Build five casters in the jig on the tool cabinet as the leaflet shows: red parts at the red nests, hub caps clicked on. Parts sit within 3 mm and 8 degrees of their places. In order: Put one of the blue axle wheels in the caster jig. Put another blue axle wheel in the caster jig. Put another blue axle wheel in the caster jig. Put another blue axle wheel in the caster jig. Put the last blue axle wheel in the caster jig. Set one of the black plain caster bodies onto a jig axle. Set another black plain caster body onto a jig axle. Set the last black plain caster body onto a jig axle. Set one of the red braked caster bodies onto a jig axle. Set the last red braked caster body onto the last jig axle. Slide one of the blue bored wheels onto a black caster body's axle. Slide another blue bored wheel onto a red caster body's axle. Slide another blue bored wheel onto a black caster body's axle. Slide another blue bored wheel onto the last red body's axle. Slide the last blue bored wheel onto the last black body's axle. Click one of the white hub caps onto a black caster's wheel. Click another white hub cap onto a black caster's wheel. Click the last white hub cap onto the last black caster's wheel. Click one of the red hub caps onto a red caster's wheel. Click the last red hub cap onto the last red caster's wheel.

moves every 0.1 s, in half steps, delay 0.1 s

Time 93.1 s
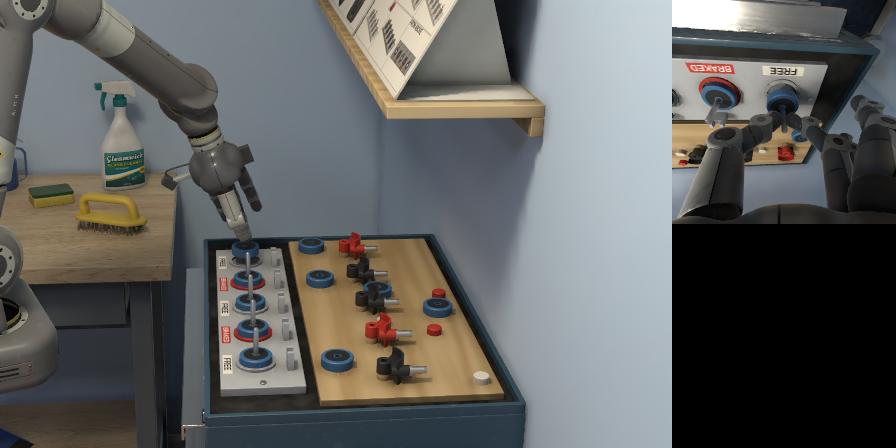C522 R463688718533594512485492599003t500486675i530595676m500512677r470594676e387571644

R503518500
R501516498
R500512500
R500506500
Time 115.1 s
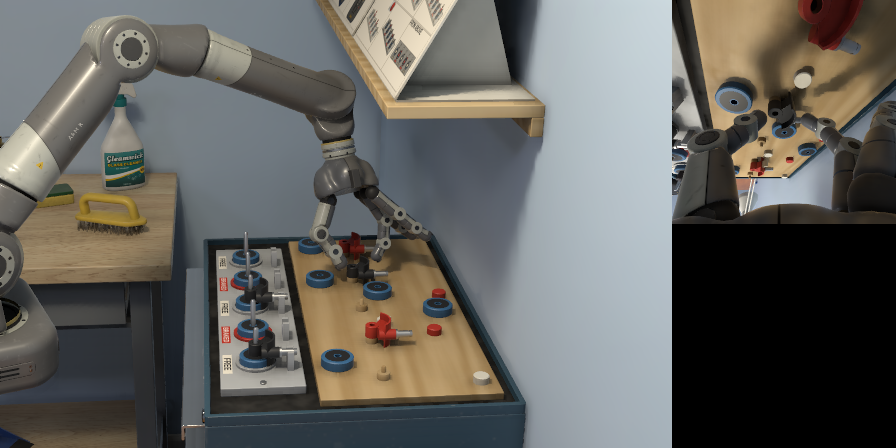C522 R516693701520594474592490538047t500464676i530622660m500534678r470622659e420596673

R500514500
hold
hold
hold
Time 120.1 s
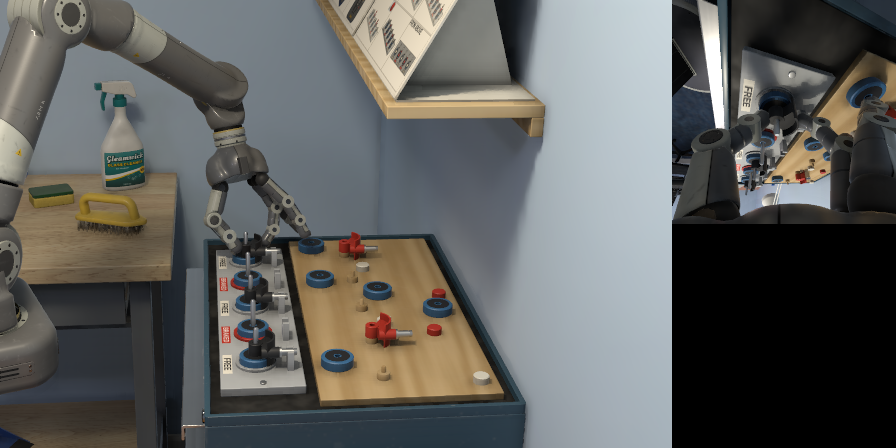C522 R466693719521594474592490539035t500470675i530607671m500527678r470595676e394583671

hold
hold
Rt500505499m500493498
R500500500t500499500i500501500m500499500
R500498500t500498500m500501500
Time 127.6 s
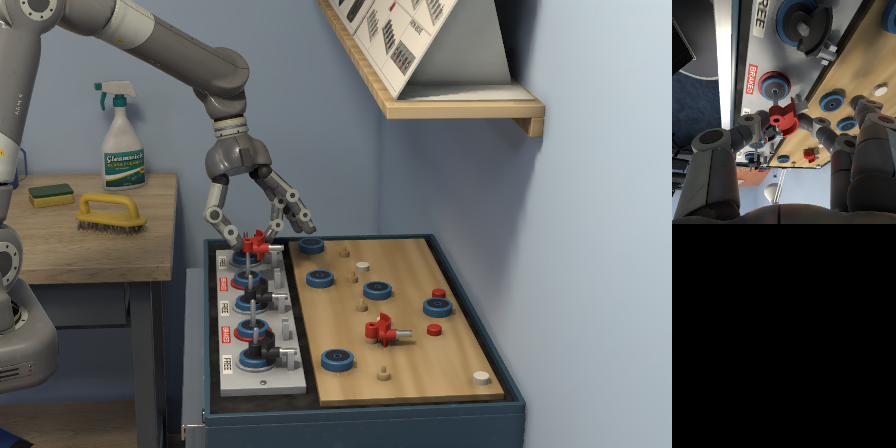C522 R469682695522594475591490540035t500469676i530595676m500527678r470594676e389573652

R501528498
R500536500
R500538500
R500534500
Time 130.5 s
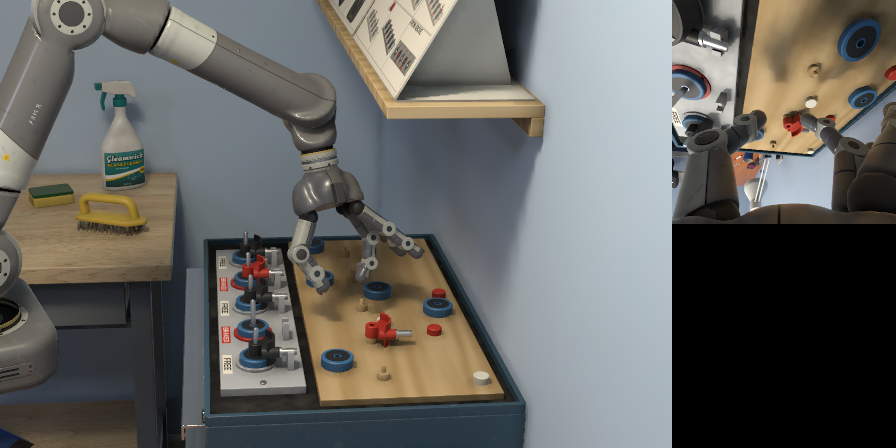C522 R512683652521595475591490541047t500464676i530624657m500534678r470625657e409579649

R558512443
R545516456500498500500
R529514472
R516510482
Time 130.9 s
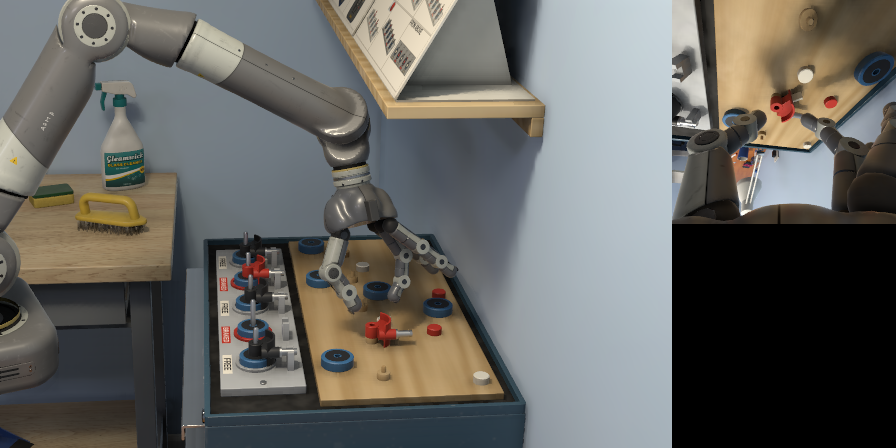C522 R522686642520595476590491542047t500464676i530624657m500534678r470625657e417583649

R506504492
R501502498
hold
hold
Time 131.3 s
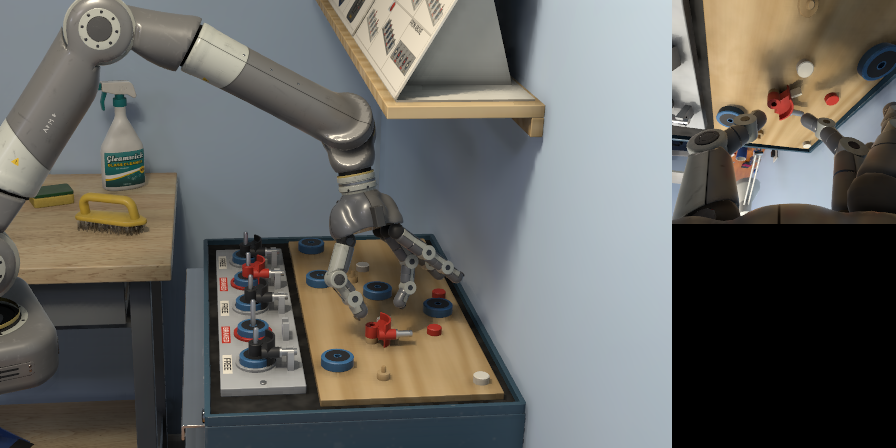C522 R523687641521595476590491542047t500464676i530624657m500534678r470625657e418584649

hold
R497512500501504498500
R494526501501506498500
R497532500
R498530499
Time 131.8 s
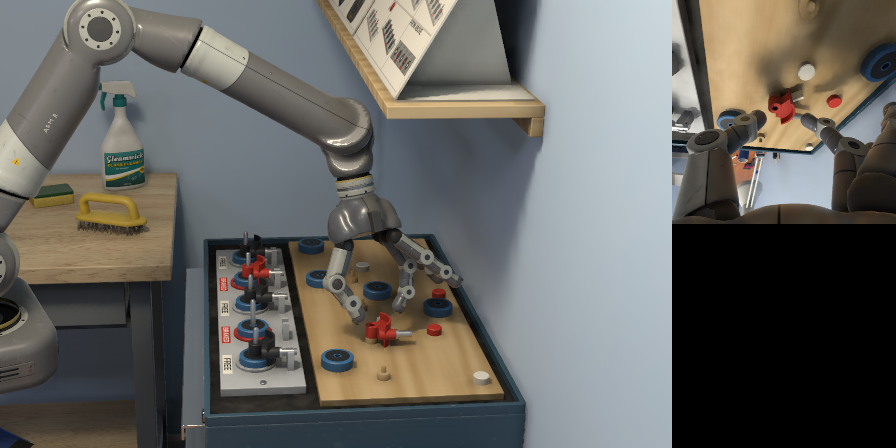C522 R523690642521595476591490539047t500464676i530624657m500534678r470625657e419584650

R498522499
R500514500
hold
hold
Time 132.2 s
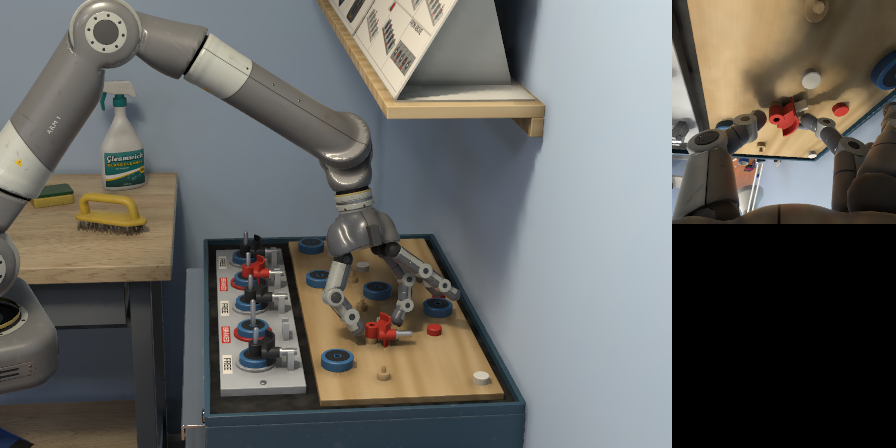C522 R523695641521595475591490539047t500464676i530624657m500534678r470625657e420585650

hold
Rt500504500m500496500
Rt500505500m500495500
Rm500495500
Rt500505500m500495500
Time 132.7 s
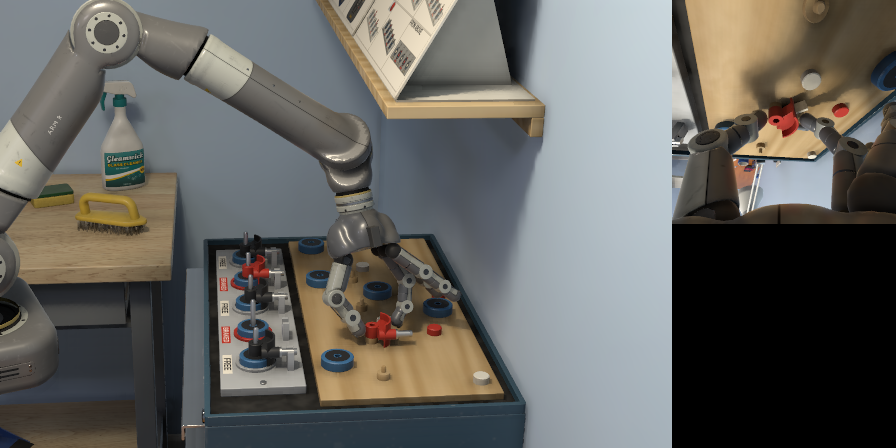C522 R523695641521595476591490539040t500467676i530624657m500530678r470625657e420585650

Rt500502500m500497499
Rt500508498i500497503m500486496r500497503
Rt500515495i500494505m500477491r500493506
R500492500t500516495i500493506m500476492r500493506
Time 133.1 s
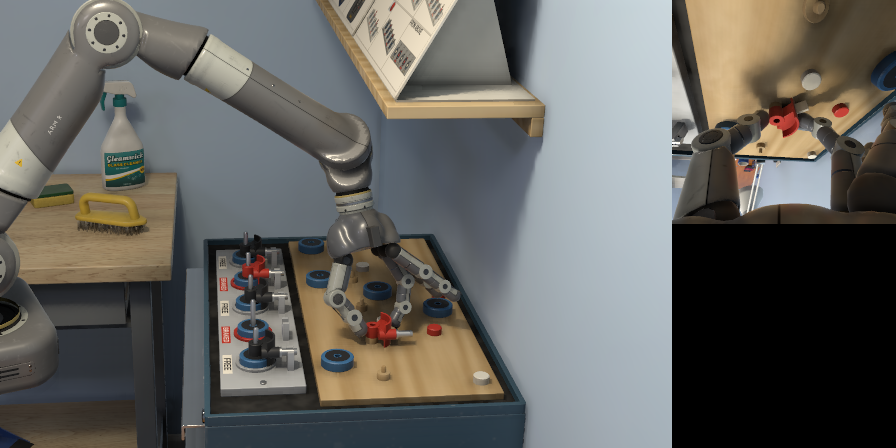C522 R523695641521595476591490539036t500468676i530623658m500527678r470624658e420585650

R500484500t500516495i500492506r500492506
R500476500i500492506m500479493r500492506
R496470499t500514496i500492506m500480494r500492506
R479466502i500492505r500492505
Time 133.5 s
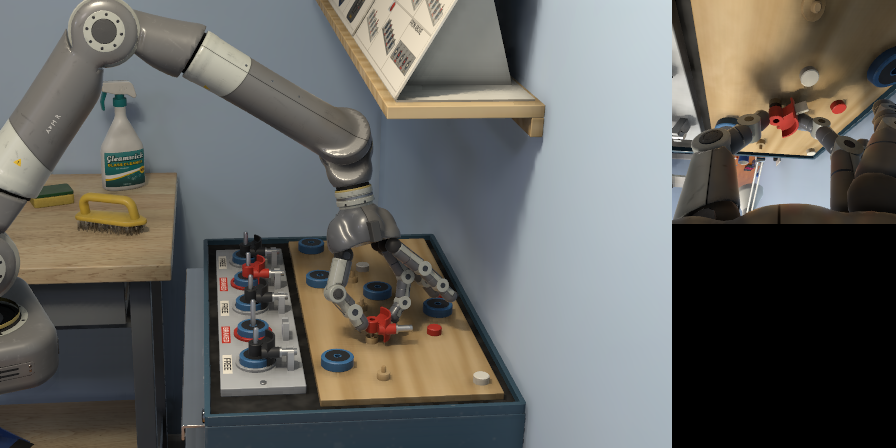C522 R523691642521595476591490540034t500469675i530614665m500526677r470614666e418584649

R458464503t500513496i500492505m500481494r500492505
R434464505i500492505r500493504
R418466506t500512497i500492505m500482495r500492504
R410470507i500492504m500483495r500493504
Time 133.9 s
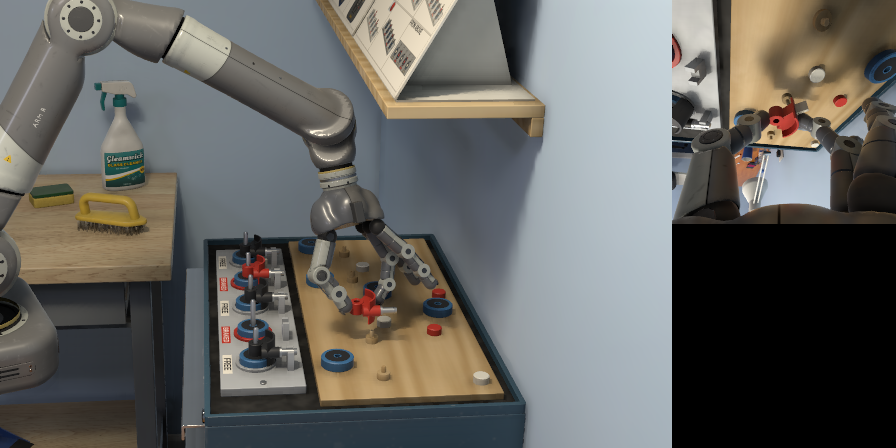C522 R512683642522595476591489540034t500469675i530605671m500527678r470605671e405576645

R405476506499502502500i500492504r500494503
R404484508t500511497i500494503m500483495r500494503
R407488508i500496502m500484495r500496501
R415494506t500510497m500485495r500497501
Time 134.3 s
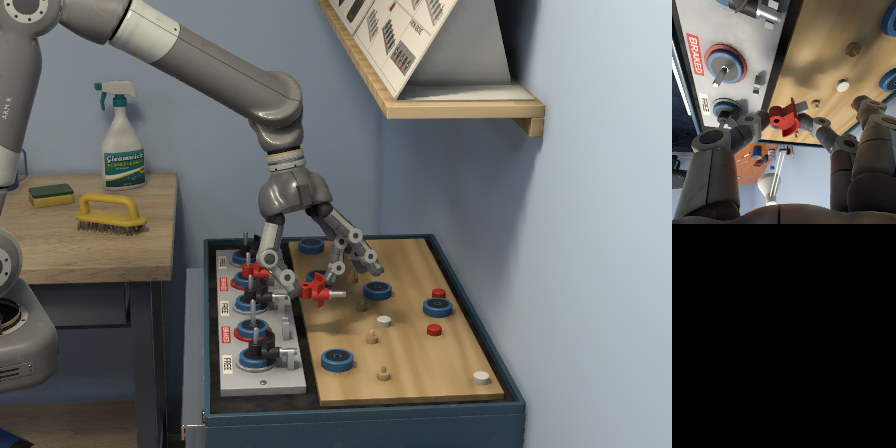C522 R491679644522594476591489539035t500469675i530596676m500527678r470597675e388570636

R429500504
R451506506
R469508504r500499500
R482506501
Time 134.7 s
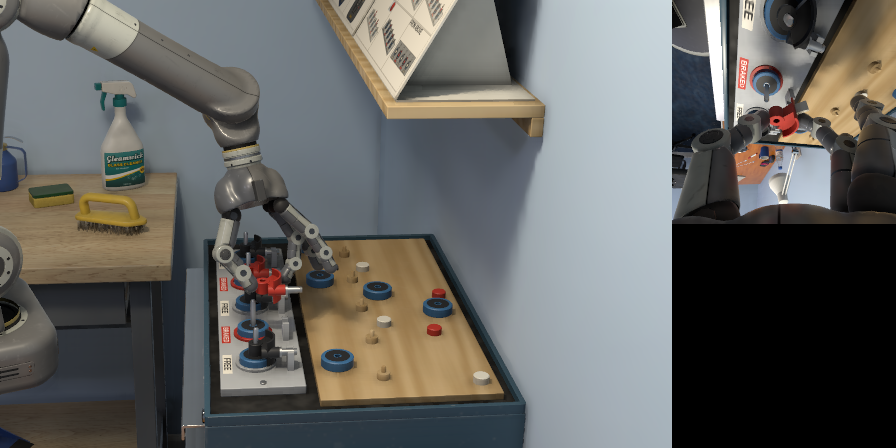C522 R477679645522594475591489539035t500469675i530595676m500527678r470595676e380568629

R490504500
hold
hold
hold
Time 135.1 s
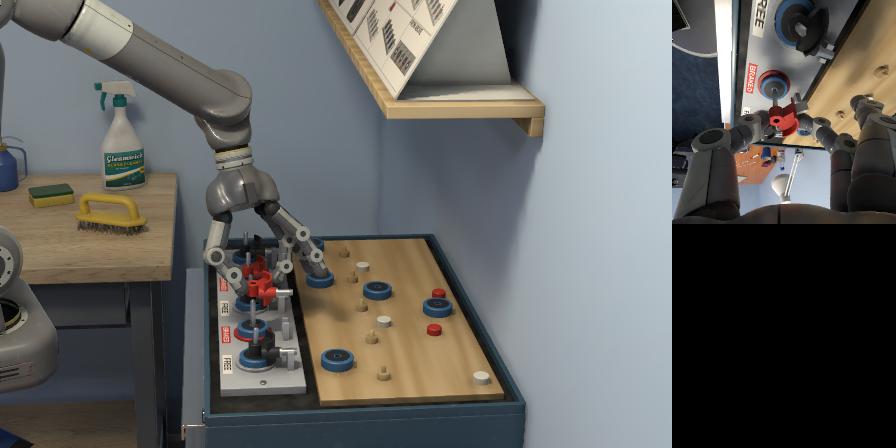C522 R476679645521594475591490539035t500469675i530595676m500527678r470594676e380568629

hold
hold
R498506499
R498512499500498500500
R498516499
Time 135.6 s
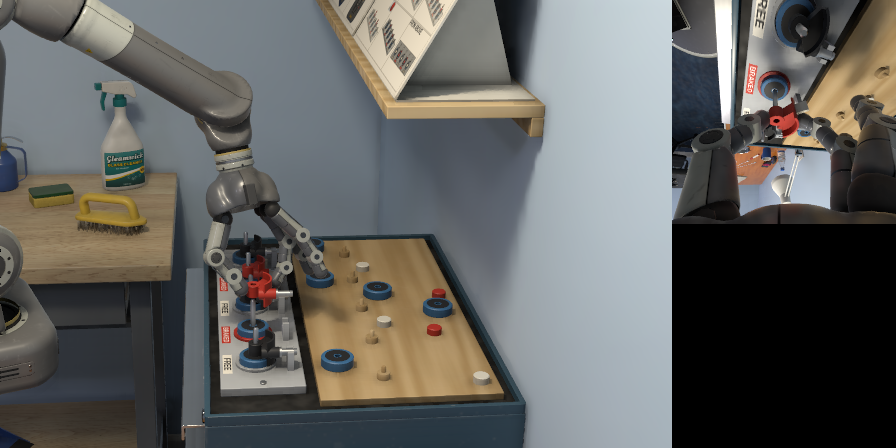C522 R475681645521595475591490539035t500469675i530595676m500527678r470594676e380568629

R500520500
R500528500
R500536500
R500536500
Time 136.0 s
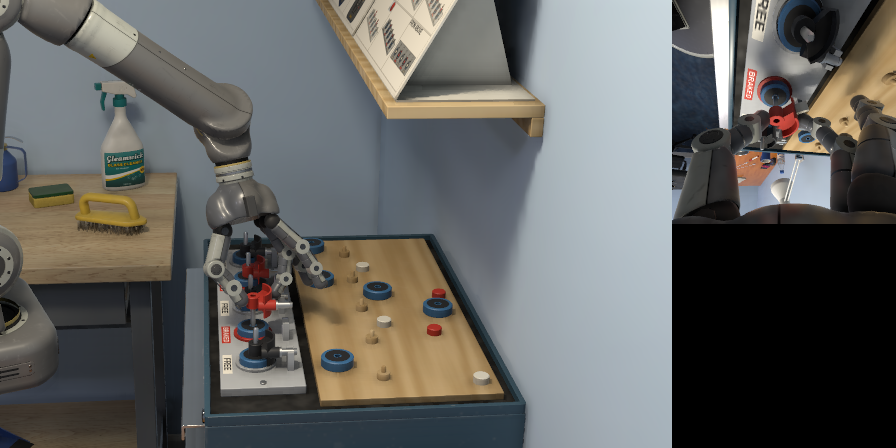C522 R475687645521595475591490540035t500469675i530595676m500527678r470594676e383569632

R500534500
R498526499
R498516499
R500506500
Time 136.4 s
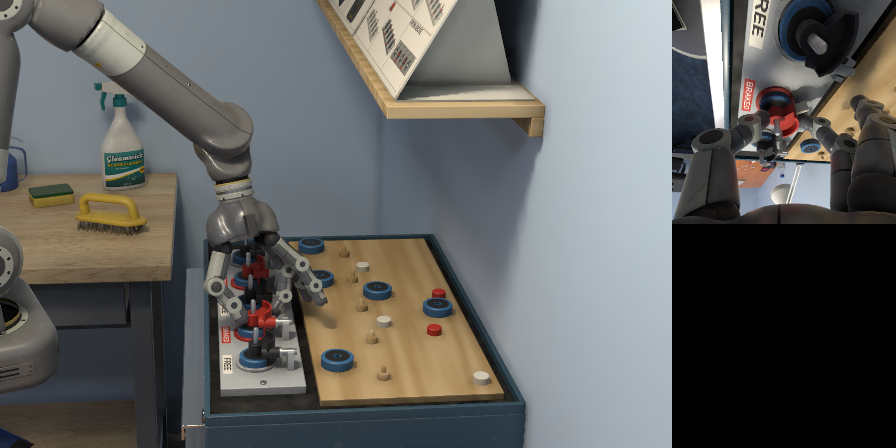C522 R475693645521595475591490540035t500470675i530595676m500527678r470594676e385569634

hold
hold
Rt500505499m500492498
R500500500t500499500m500499500
R500498500t500498500m500501500
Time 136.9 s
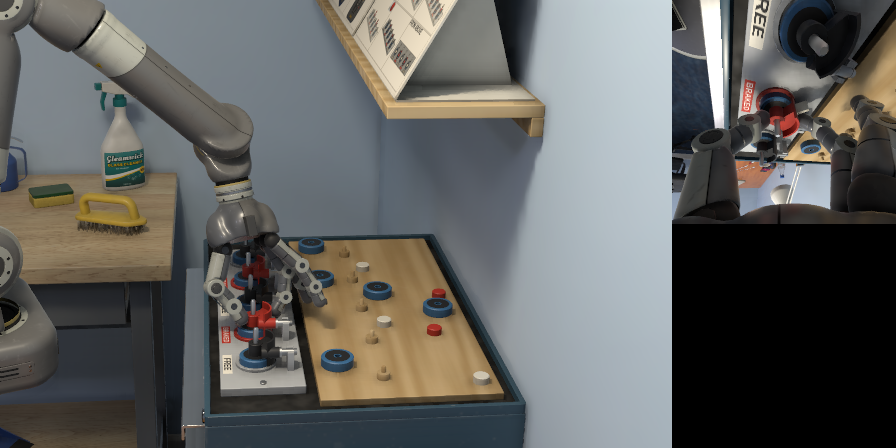C522 R475693645521595475591490540036t500469675i530595676m500528678r470594676e385569634

R500494500t500497500m500502500
R500482500t500496500m500503500
R501472498t500492500i500508496m500509500r500509496
R509474492498492499500t500490500i500519490m500511500r500519490
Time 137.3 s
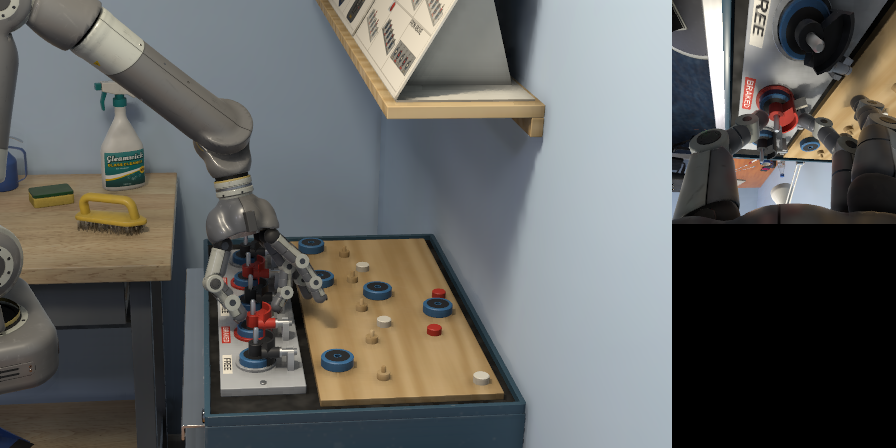C522 R475689645522595475591490540044t500465676i530596676m500532678r470595675e384569633

R516482485497482500500i500520488r500518490
R524486478496472499500i500516489r500516490
R529486474496468499500i500510492r500513490
R530486473496466499500i500510492r500511492
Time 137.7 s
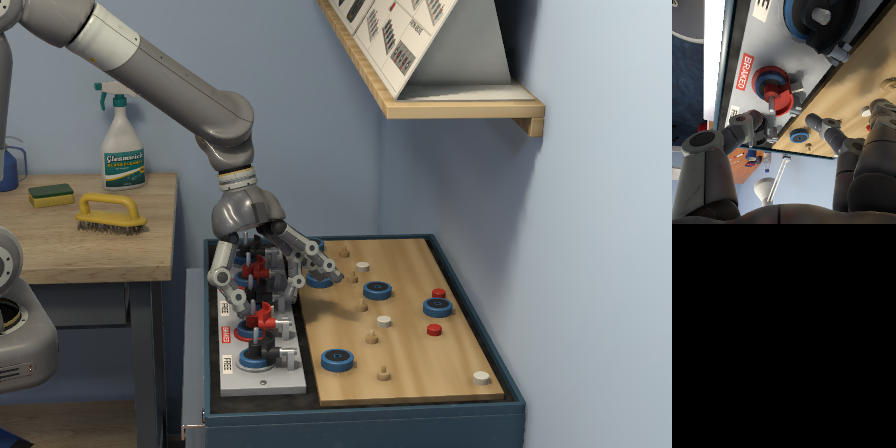C522 R480686640526594478582491557060t500457675i530617663m500541678r470617663e382568630

R533486472496466499500r500508494
R533488472494466498500
R532492471495466496500i500502498r500501499
R532500471497464498500
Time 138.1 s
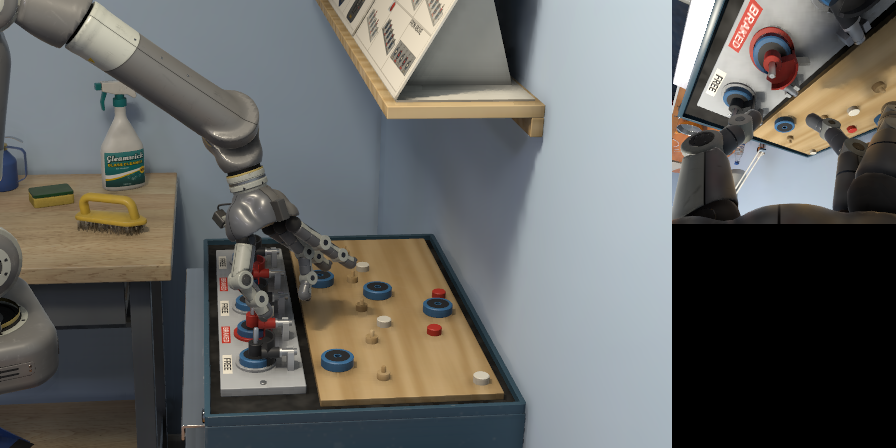C522 R488683635533593482564493577061t500457675i530624658m500541678r470624658e382568629

R532508471496466499500
R533512472496466499500r500502498
R532512474496466499500
R532510471497466498500
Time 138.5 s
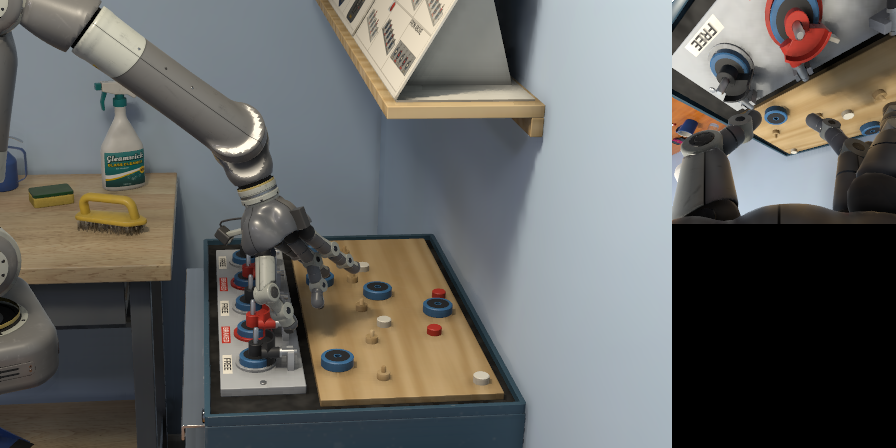C522 R495685629536592488541495591061t500457675i530624657m500541678r470623659e386569630

R532512471497464498500r500503497
R532512471497464498500
R530512473494466498500
R528512476494470498500
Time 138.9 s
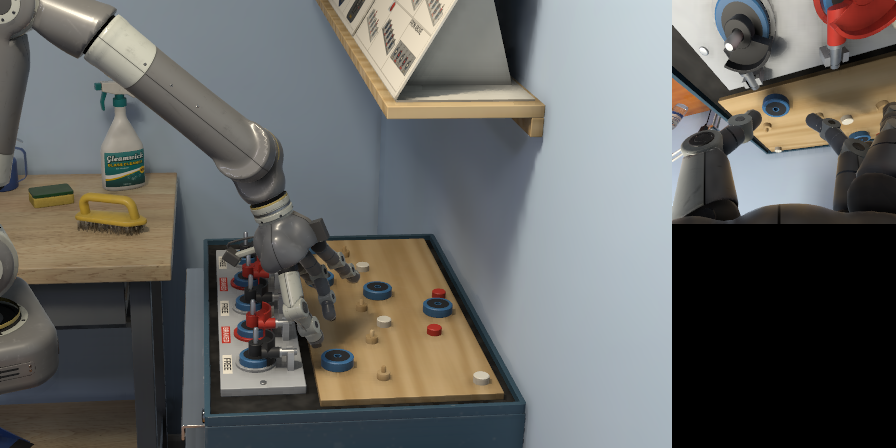C522 R502688623540592495515498599061t500457675i530624657m500541678r470622659e392570630

R523512480497476498500
R515510486498484499500
R509508492500490500500
hold
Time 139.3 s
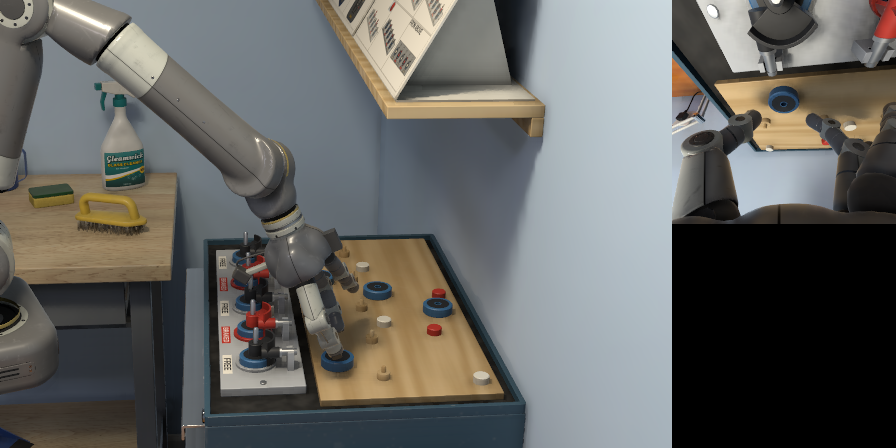C522 R506691620540592499502500600061t500457675i530624657m500541678r470622659e397571629

hold
hold
hold
R500500500
hold
